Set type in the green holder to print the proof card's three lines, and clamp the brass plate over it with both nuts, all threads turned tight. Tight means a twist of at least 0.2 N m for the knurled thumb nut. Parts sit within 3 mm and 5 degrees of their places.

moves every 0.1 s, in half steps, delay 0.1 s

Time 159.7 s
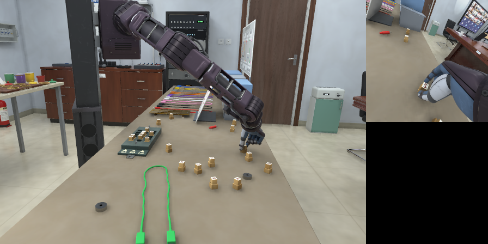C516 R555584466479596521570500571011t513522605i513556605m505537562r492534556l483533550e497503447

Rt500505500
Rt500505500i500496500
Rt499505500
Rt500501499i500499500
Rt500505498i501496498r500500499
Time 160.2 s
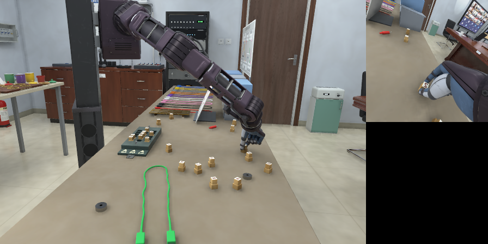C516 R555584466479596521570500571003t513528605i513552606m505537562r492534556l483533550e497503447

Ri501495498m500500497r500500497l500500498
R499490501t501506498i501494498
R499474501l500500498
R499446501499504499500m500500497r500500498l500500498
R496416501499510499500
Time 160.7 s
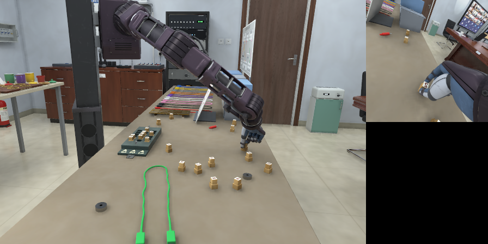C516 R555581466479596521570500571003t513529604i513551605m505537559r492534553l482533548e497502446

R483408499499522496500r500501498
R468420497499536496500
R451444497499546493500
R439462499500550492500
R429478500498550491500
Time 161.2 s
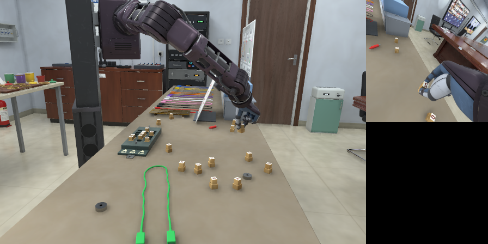C516 R549564465489597523586498551003t513529604i513551605m506537557r492535551l482533546e485484433

R423486503498550491500
R419490507497548494500
R416494509497546494500
R408498512496544496500e486456499
R396500511497542494500
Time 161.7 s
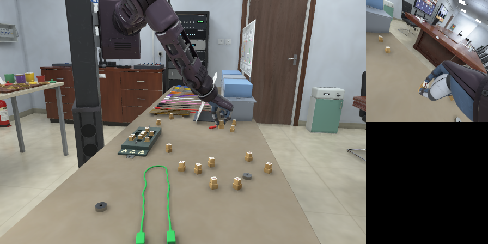C516 R531561465504597522599493514003t513529604i513551605m506537557r492535551l482533546e474468429

R382504514497538497500
R373508516500534500500
R368510519501526501500
R365512522504516502500
R366514523506506503500
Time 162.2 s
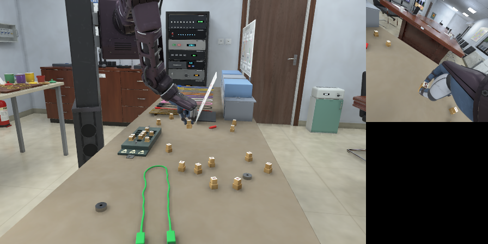C516 R502562468511597520599491486003t513529604i513551605m506537557r492535551l482533546e472464428

R366518526507500505500
R364520527508498506500
R366524529510498507500
R390522525508498506500
R429516517
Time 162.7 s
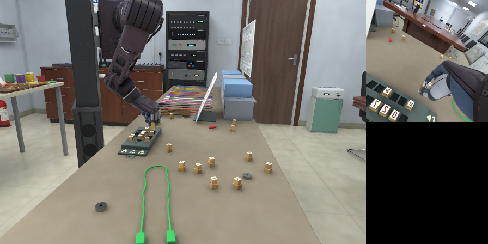C516 R470567475508596526599496484003t513529604i513551605m506537557r492535551l482533546e473479428

R461512511503500503500e482528498
R474512507e473514495
R474520507503500503500e468516494
R476532506
R483540505
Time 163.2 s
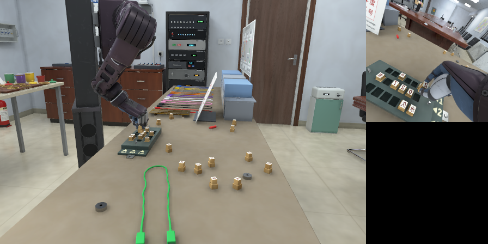C516 R460570477506596528599498484003t513529604i513551605m506537557r492535551l482533546e468488428

R493536504
R497524503
hold
hold
hold
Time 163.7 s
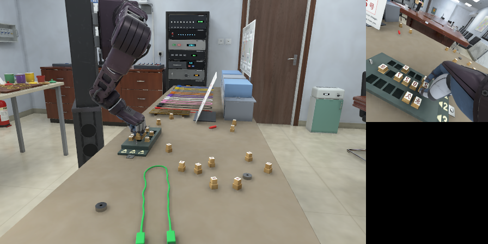C516 R458577477506596529599498484003t513529604i513551605m506537557r492535551l482533546e465494429

hold
hold
R503500503
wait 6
R501502501
R503504503499496501500
R503506503
R501510504
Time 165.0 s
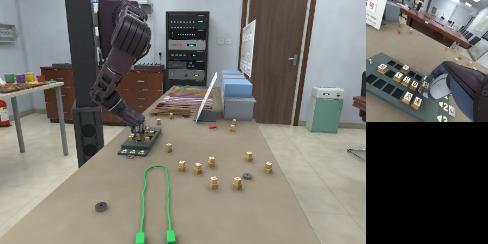C516 R459577477506596528599498485003t513529604i513551605m506537557r492535551l482533546e465494429

R500512503
R500512503
R501512501
R501512501
R501508501
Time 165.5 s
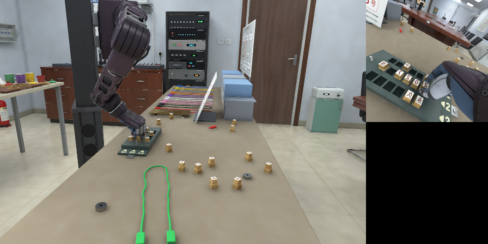C516 R459580477505596528599499486003t513529604i513551605m506537557r492535551l482533546e464495429

hold
hold
hold
Rt500503500i500497500
Rt500499500i500499500
Rt500498500i500502500
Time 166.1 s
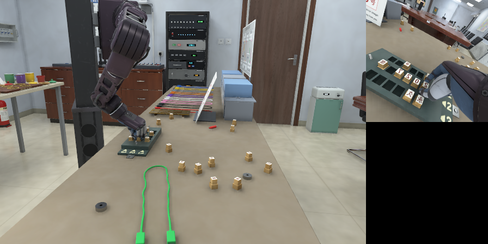C516 R459581477505596528599499486003t513528604i513552605m506537557r492535551l482533546e464496429

Rt500497500i500503500
Ri500503500
Rt500497500m500500501r500500501
Rm500500502r500500502l500500501
Rm500499503r500499502
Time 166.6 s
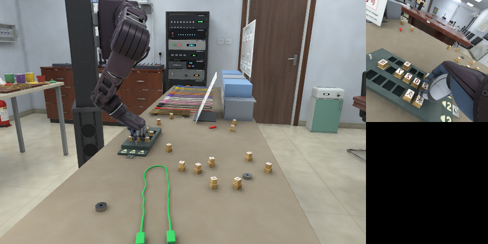C516 R459581477505596528599499486008t513525604i513555605m506537557r492535551l482533546e464496429

R500490503t500498500m500500502r500500502l500500501
R500472503t500497500m500500502r500500501l500500501
R515458511503492489500t500498500r500500501l500500501
R544454524510480472500m500500502r500500501l500500501
R568456541519468455500i500501500r499500502l500500501
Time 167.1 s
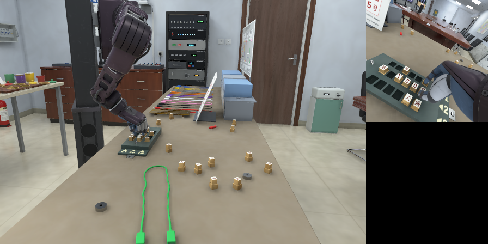C516 R460575478508595529599495489010t513522604i513555605m506537560r492534553l482533548e465493428

R577454548522458447500l500500501
R570450552523454446500l500500501
R562446552522450444500m500500501
R548444551522448444500
R536446548522446444500l501500501
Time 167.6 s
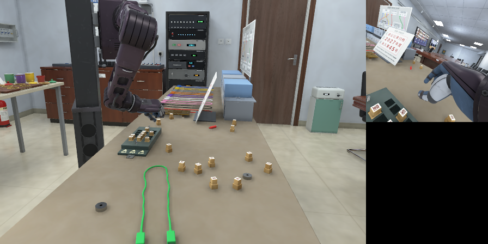C516 R477563490531579552586453519011t513522604i513556605m506537562r491534555l482533549e469490429

R524450543519442444500
R511454539516438447500
R497462530512436448500
R488470522510434449500
R483482511506434451500
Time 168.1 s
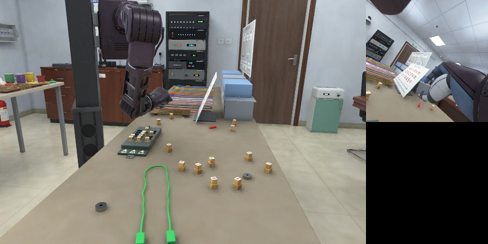C516 R481551499529557577541420543011t513522604i513556605m506537562r491534555l482533550e473487429

R477492502502432452500
R476504489498432453500
R474516478496430455500
R479528465492430456500
R482538454488432457500
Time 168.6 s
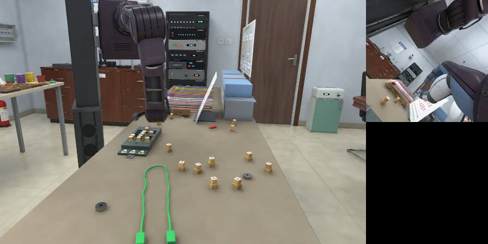C516 R474551497503550587481415550011t513522604i513556605m506537562r491534555l482533550e476486430

R491546443482434460500
R500552432477436461500
R510554425475440464500
R517552424474446466500
R521546429476452471500
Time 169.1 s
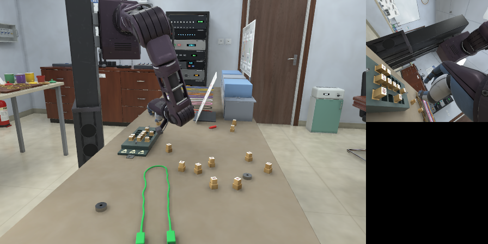C516 R473563481480566572433437539011t513522604i513556605m506537562r491534555l482533550e478487431

R524534437478462476500e518500508
R523524446480468481500e524492508
R526518449481472482500e524488508
R526514449481474485500e515488505
R526506451482476487500e514484503
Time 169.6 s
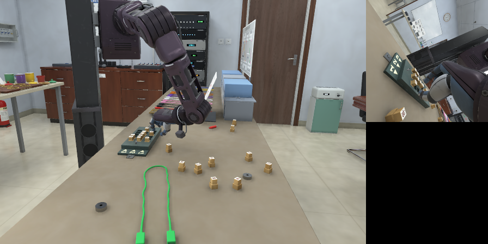C516 R478571466475581553414456525011t513522604i513556605m506537562r491534555l482533550e481487432

R529500452482476487500e517482503
R533498450481476485500e517480503
R539498442478476482500e515480502
R548500431474472481500e514480503
R558500419470468479500e517484506
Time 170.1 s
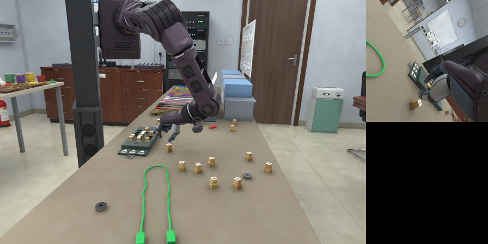C516 R486572452477591534405471513011t513522604i513556605m506537562r491534555l482533550e485483433

R567500408466466477500e518488508
R576500400461464476500e521496511
R582502397457466474500e519502512
R583504401457468474500e521510514
R583506404457470477500e525518518
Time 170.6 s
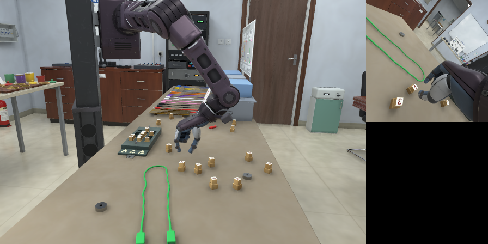C516 R503573427490599501401490492011t513522604i513556605m506537562r491534555l482533550e488481435

R577504412461472479500
R567500425464478482500
R549498447474484486500
R527506473485490492500
R510512490493496495500
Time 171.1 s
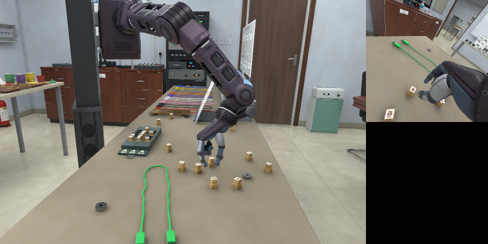C516 R519573408506596474403499476011t513522604i513556605m506537562r491534555l482533550e494484439

hold
R499504501499500499500
R500500503
hold
R500500503
R500512497
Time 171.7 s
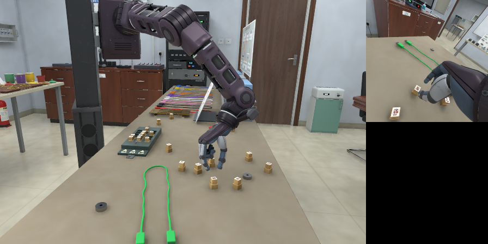C516 R520575407507596472403500475011t513522604i513556605m506537562r491534555l482533550e496485440

R500528492
R500536489
R499534490
R499524496
R499516499
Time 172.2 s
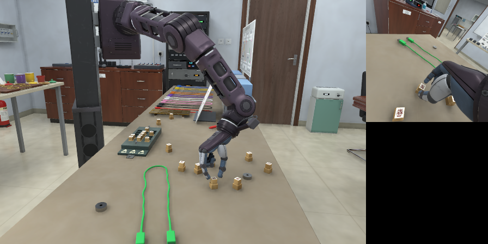C516 R520581405507596472403500475011t513522604i513556605m506537562r491534555l482533550e499491444

R499508501
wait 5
R497498503
hold
hold
hold
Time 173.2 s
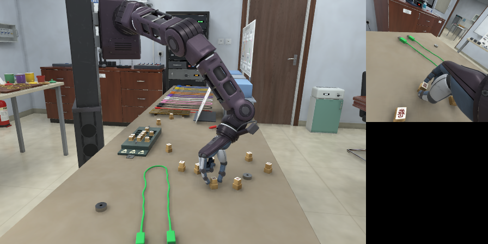C516 R520583405507596472403500475011t513522604i513556605m506537562r491534555l482533550e500493445

Rt500504500i500496500
hold
Rt500504500i500495500
Rt500504500i500495500
Ri500495500
Rt499500500i500499500
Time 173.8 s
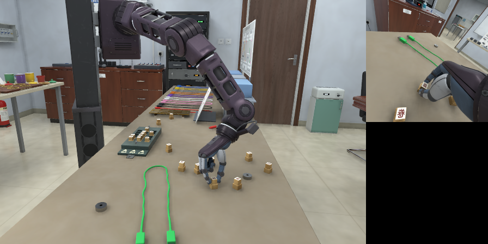C516 R520583405507596472403500475004t513527604i513551606m506537562r491534555l482533550e500493445

Rt500504499i501495498m500500499r500500499l500500499
R499498501m500500497r500500498l500500498
R499490501t501507498i501494498
R499474501m500500497r500500498l500500498
R498448507501504499500m500500497r500500498l500500498
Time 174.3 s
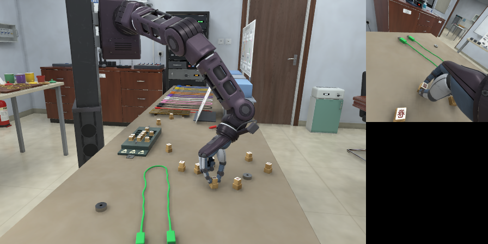C516 R520583405507596472403500475003t513527604i513550605m506537560r491534554l482533548e499492445

R499420514509508495500t501505499r500500498
R489412535517514489500m500500498r500500498l500501498
R468432568526520484500
R445462597530524483500
R429480612525522485500
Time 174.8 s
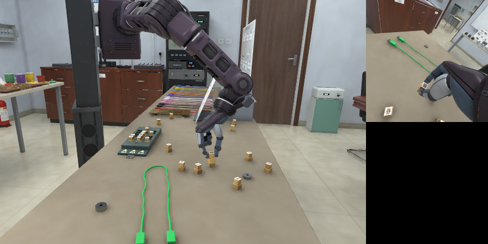C516 R517567414513598483402510485003t513527604i513550605m506537557r491534551l482534546e487481434

R420488617516520491500
R415494617507518496500
R412498614503518500500
R411500613501516504500
R409500611497514508500
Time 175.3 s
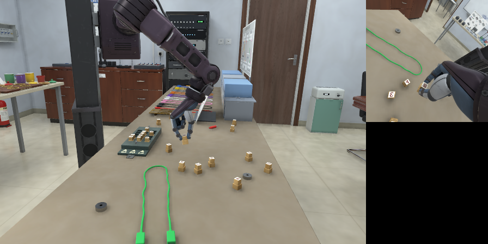C516 R498565440517598489402518501003t513527604i513550605m506537557r491534551l482534546e469478427

R405502609494512511500
R407502608492512512500
R404504608491512514500
R405506607491512514500
R405508604489510515500
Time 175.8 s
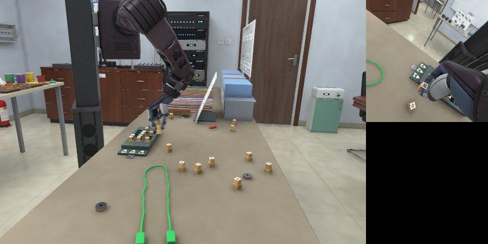C516 R476566465508598481401510510003t513527604i513550605m506537557r491534551l482534545e474478428

R405512601489508515500e596562553
R407514600488506517500e594586569
R416524586492506515500e575592575
R437536564494504511500
R460544539
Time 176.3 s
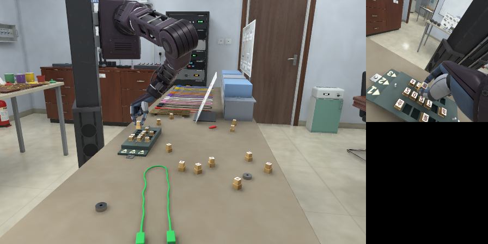C516 R456569487496596472401501515003t513527604i513550605m506537557r491534551l482534545e496494442

R479540519498500504500
R493528507
hold
hold
hold
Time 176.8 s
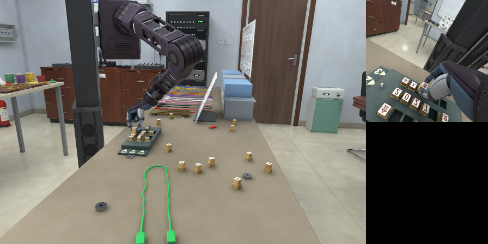C516 R452576490494596471401499515003t513527604i513550605m506537557r491534551l482534545e500503450

hold
hold
hold
R501502501
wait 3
Rt500506498r500501499
hold
hold
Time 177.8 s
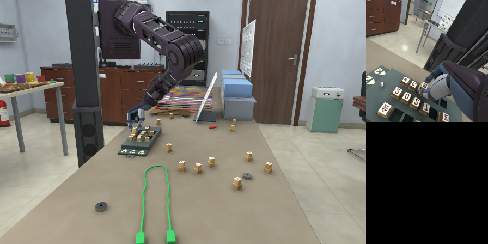C516 R453577490494596471401499515003t513527604i513550605m506537557r491534551l482534545e500503450

R499502501
R497504503500498494500
R497508503
R499510501500498494500
R499512501
